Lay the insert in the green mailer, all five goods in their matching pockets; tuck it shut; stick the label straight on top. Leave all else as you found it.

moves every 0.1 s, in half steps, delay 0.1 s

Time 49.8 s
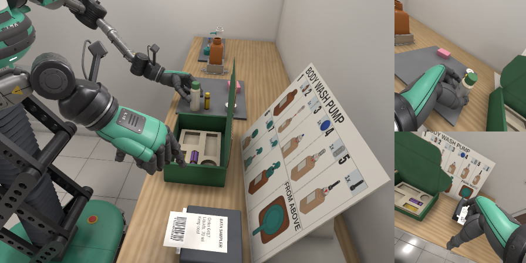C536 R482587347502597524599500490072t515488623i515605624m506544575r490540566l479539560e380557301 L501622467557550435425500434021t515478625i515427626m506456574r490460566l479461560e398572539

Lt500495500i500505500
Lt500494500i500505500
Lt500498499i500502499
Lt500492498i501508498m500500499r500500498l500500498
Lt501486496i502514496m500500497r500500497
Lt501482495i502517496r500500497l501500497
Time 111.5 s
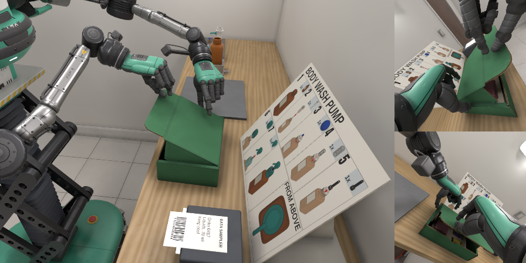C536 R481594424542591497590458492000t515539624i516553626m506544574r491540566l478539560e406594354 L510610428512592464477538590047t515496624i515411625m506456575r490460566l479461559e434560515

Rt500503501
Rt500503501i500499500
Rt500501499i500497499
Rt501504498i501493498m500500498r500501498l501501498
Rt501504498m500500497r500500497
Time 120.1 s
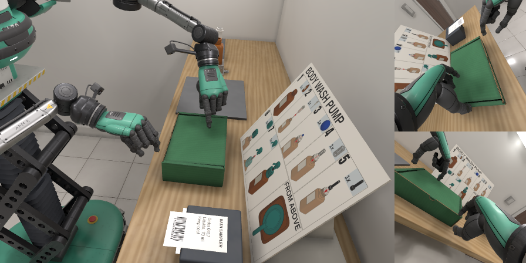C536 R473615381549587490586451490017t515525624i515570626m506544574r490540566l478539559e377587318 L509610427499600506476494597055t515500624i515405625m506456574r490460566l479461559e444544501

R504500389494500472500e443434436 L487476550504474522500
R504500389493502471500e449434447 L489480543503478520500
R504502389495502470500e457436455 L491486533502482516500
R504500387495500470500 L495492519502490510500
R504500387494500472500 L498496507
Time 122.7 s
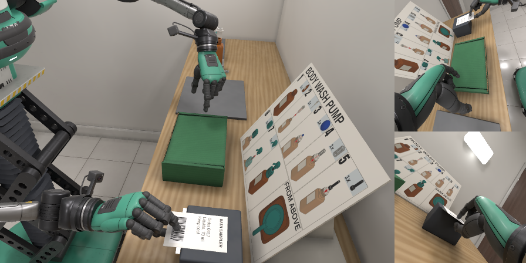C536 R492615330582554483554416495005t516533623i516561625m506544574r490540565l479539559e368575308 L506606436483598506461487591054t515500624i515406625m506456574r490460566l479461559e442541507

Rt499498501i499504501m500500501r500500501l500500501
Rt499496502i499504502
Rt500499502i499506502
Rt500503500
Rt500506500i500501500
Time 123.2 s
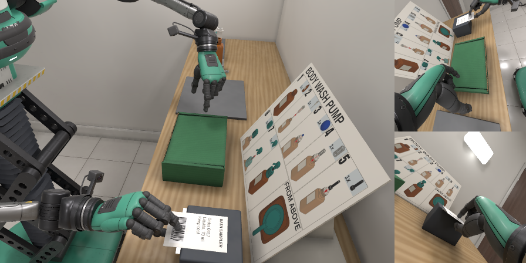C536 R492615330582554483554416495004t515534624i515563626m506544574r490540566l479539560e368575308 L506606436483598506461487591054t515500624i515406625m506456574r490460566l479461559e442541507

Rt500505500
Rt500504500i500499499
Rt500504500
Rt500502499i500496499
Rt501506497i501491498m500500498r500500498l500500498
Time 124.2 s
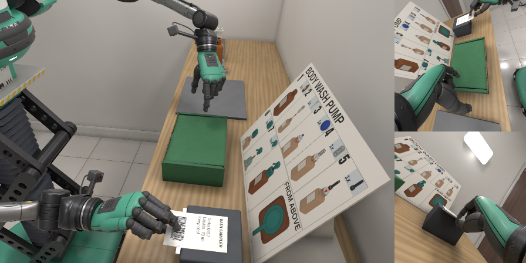C536 R492615330582554483554416495000t515544623i516559624m506544573r490540565l479539559e368575307 L506606436483598506461487591054t515500624i515406625m506456574r490460566l479461559e442541507

R500498500t501509497m500500497r500500497l501501497
R498480501t501508497m500500497r500500497
R498460501m500500497l501501498
R496440501i501490497m500500497r500500497l500500498e496462478
R494430502m500500497l500500498e497454475
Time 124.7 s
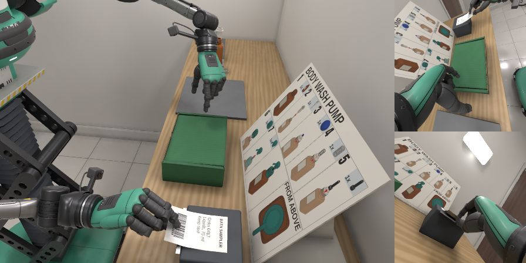C536 R492610330582554483554416495000t516546622i517557624m507544569r490540560l479540555e367571305 L506606436482598506461487591054t515500624i515406625m506456574r490460566l479461559e442541507

R494424502
R497428508t501508497m500500497r500501498l500501498
R503440529
R509456557
R513476585i502490497m500501498r499501499l500501499
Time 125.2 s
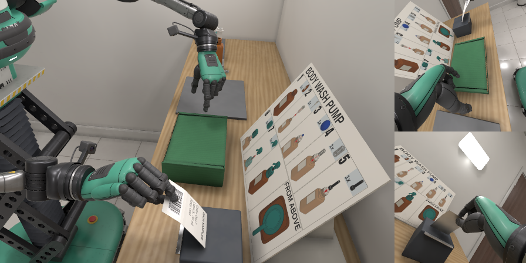C536 R491593333582554483554416495000t515546623i516557624m507544564r490541557l478541552e368565302 L506606436483598506461487591054t515500624i515406625m506456574r490460566l479461559e442541507

R515492601
R516500609e544574547
R517500611501500497500t501510497i501490496r500502499e549570554
R517500611e552566562
R519500611e553562570
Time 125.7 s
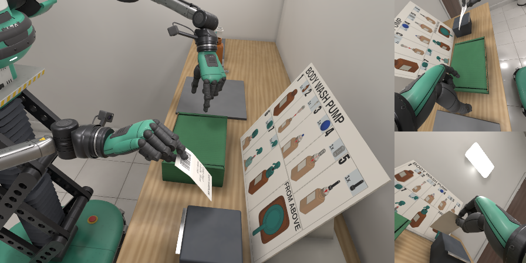C536 R495592359583554483554416495000t515546623i516556625m507545563r490543556l478542551e378582314 L506606436482598506461487591054t515500624i515406625m506456574r490460566l479461559e442541507

R517502611500500500500e552556574
R517502611e552550579
R516500609500502500500e551542581
R516500609e549536584
R514500604
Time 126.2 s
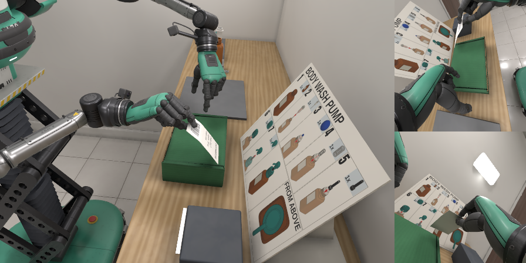C536 R499592387582554482554416494000t515546623i516557625m507545563r490543556l478542551e391594334 L506606436483598506461487591054t515500624i515406625m506456574r490460566l479461559e442541507

R514502593
R511500573i502488495
R507500551
R504500526
R501500508
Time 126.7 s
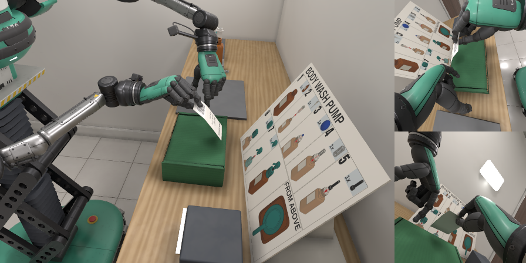C536 R502593406582554481554416494000t515546623i516556624m507545563r490543556l478542551e397598348 L506606437483598506461487591054t515500624i515406625m506456574r490460566l479461559e442541507

hold
hold
hold
R495512498504502500500 L499500496
R488526496510504498500 L498502490
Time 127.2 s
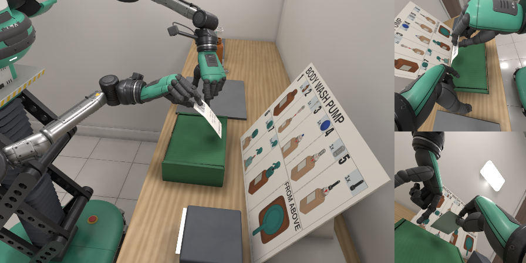C536 R502593406582554482554416494000t515546623i516556624m507545563r490543556l478542551e397598348 L506606436483598506461487591054t515500624i515406625m506456574r490460566l479461559e442541507

R487534494510506498500 L495504482
R490534495508504499500e490504502 L497506480
R491528499e496502500 L497506480
R489524500 L497506482
R486524503 L497504486
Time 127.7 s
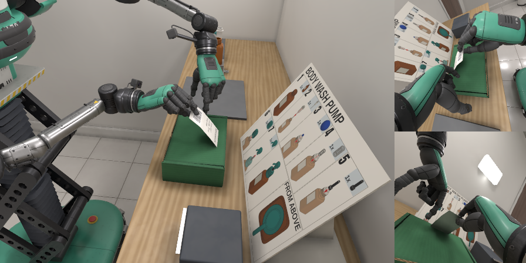C536 R500600405582554483553416487000t515546623i516556624m507545563r490543556l478542551e394600349 L505607432482598506461487591054t515500624i515406625m506456574r490460566l479461559e443541504

R484526502 L497502486
R484530502 L496502474498500501500
R485532501 L495506459
R487532501 L493510447
R488528502 L494516445
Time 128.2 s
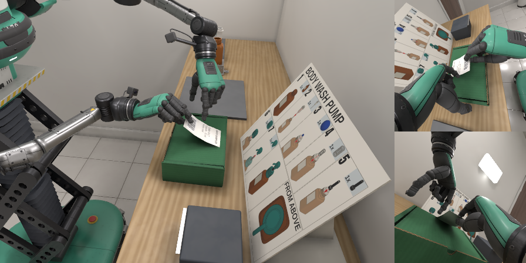C536 R496608406582554483553416487000t515546623i516556624m507545563r490543556l478542551e391601349 L504609425482598505461488591054t515500624i515406625m506456574r490460566l479461559e445543499

R490524502 L494522451
R494520500 L495526465
R496512500 L497526482
R498506501 L498524494e501504491
L500514500
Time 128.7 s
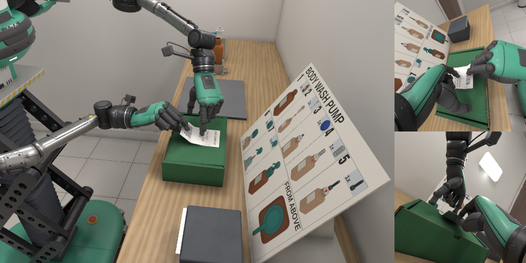C536 R494613406582554483553416487000t515546623i516556624m507545563r490543556l478542551e389602349 L503614416482598505461488591054t515500624i516406625m506456574r490460566l479461559e446546493

hold
hold
Rt501508497i501492497 L499508503
R500496500t500503499i500497499 L497510503i499499500
Rt500499500i500501500 L499512503i498499501
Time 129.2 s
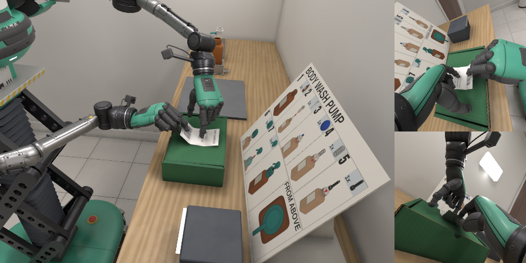C536 R494613406582554483553416487000t515545624i516556624m507545563r490543556l478542551e390602349 L503615416483598504461489591054t515500624i516407625m506456574r490460566l479461559e446545493

R500494500t500499500i500502500 L499512503
Rt500500499i500503500 L501514502
R500496500t500500499i499503500 Li499498499
R498496501t500497499i499504500m500500502r500499501l500499501 L505516502i499497499
Rt500492499i499504501m500501504r500500503 L508514503
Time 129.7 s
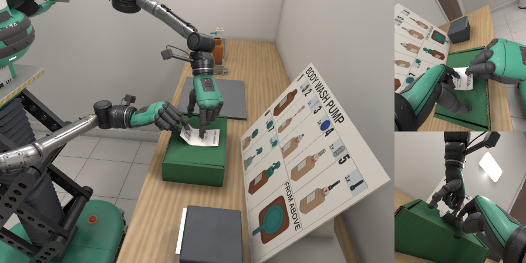C536 R494612406582554483553416487000t515539625i516559624m507545563r490543556l478542551e390602349 L503615416483598503461490592053t515500624i515408626m506456574r490460566l479461559e446546493

R496496500t501492499i500502501m500500505r500499504l501498505 L511514502i498495499
R494498500t501494499i500500501m499498507r500496505l501499503 L516514502
Rm499498506r500498506l501499505 L520514501
R493498503 L522514502i497495499
Rt500502500m500500502r500501503l500499504 L524512501
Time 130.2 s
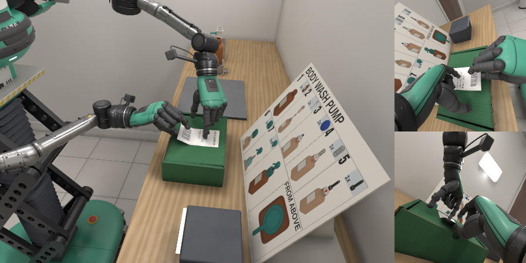C536 R494612406582554483552416487010t516528624i516562626m506543572r490540563l479539557e389602349 L507615415483598503461490592053t515500624i516407626m506456574r490460566l479461559e446547489

Rm500500502r500500502l500500502 L524512501
R494498502t500504500 L520512501i497496499
R494500502t500504499 L516512502i497496499
Rt499504499 L512512504
L506512504i497497499
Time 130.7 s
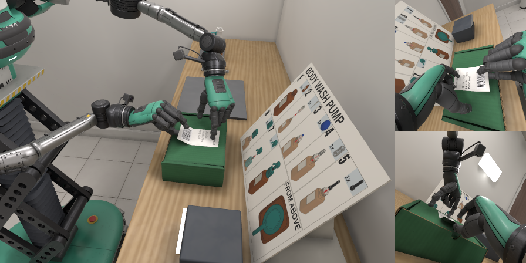C536 R493612406582554483552416487008t516530624i516562626m506543574r490540566l479539559e389602349 L511615415483598504461490592054t515500624i515405625m506456574r490460566l479461559e447548484

Rt499503499
hold
Li498499500
R497500499t500494501i499506500 L500510504
R497500499t500488501i499512500 L497510503i498500500
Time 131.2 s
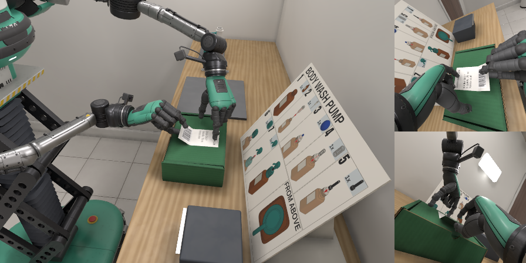C536 R492612406582554483552416487005t515533623i516562626m506543574r490540566l479539559e388602349 L511615415483598504461490592055t515500624i514404625m506456574r490460566l479461559e446548484

R492500501t500483501i499516500 L491510504i499501500
R484498502t500482500i500517500 L481510505
R475494501t500484500 L469510508i501503500
R468490495t500484500e487500483 L458510508i502505501
R471486486t500484500 L450510509i502507502
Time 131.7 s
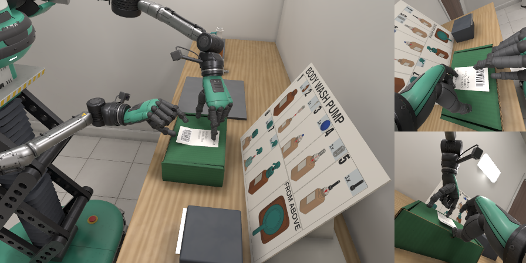C536 R489610407582554483552416487032t515517624i515583626m506543574r490540566l479539559e386602347 L508615415483599504460490591057t515500624i512401624m506456574r490460566l479461559e446547491

R477484474t500491500 L446510510i503507502e495484543
R483476462501500502500t500501500 L443510509i503508502
R482468449503500507500t500505500 L446510510i504509502
R487464439504500516500 L450510509
R493466438503498525500e488470442 L456510508i504508501
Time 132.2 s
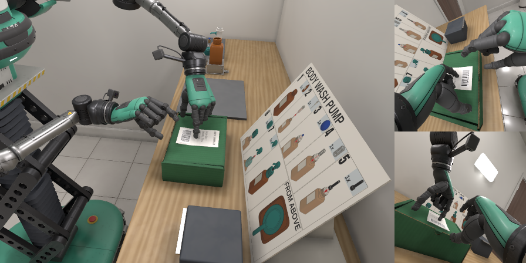C536 R483604398580557484555418486041t515508624i515584626m506543574r490540566l479539559e381599336 L496615417484599504460490591055t515500624i514404625m506456574r490460566l479461559e444544501

R499470442503496529500e498466445 L466510507i503507501
R504474449503496531500 L477510507
R506480455506496532500 L487500505
R507478457506496532500 L491480505
R507478457504494533500 L491456516
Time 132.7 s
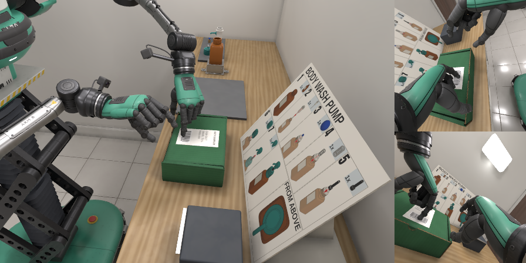C536 R482599385564576489575435486040t515509624i515584626m506543574r490540566l479539559e382592325 L490615418483598505461489591052t515500624i517410626m506456574r490460566l479461559e443542504

R506480455504494533500 L487436539i499497500e484462543
R504480455504496533500 L482436565i498495499
R503480458506496532500 L477444586
R505482462505496530500 L476452593
R506484466504496528500 L477458590i500499500
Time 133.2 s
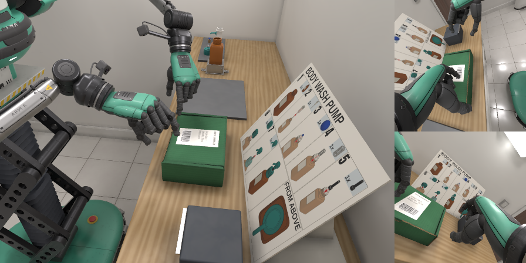C536 R483594374541591494590459488040t515509624i515584626m506543574r490540566l479539559e386583317 L486601432483598505461488591053t515500624i515407625m506456574r490460566l479461559e436535520

R506486470504498522500 L479464574
R504490477502498516500 L485474555e466486541
R501494485502498510500 L490484534
L496492517
R499500498501500502500
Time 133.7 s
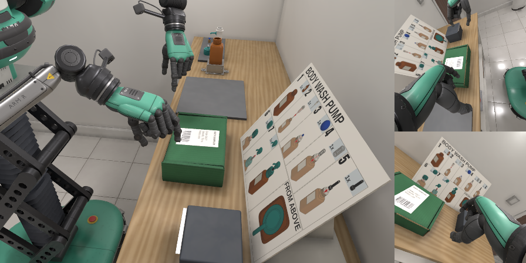C536 R483591368527596497596473489040t515509624i515584626m506543574r490540566l479539559e388579315 L482594446482598505461488591054t515500624i515406625m506456574r490460566l479461559e428533529

hold
hold
hold
hold
hold
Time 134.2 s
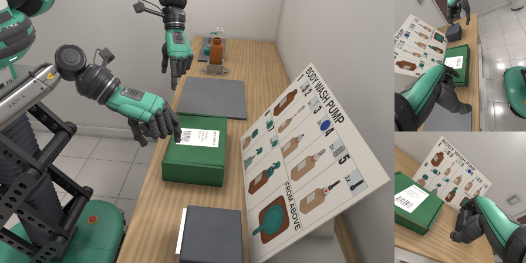C536 R483592368526596497596473489040t515509624i515584626m506543574r490540566l479539559e388579315 L482594447482598505461488591054t515500624i515406625m506456574r490460566l479461559e428533529

hold
hold
hold
hold
hold
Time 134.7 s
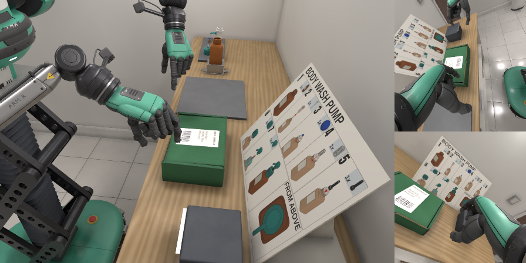C536 R483592368526596497596473489040t515509624i515584626m506543574r490540566l479539559e388579315 L482594447482598505461488591054t515500624i515406625m506456574r490460566l479461559e428533529

done
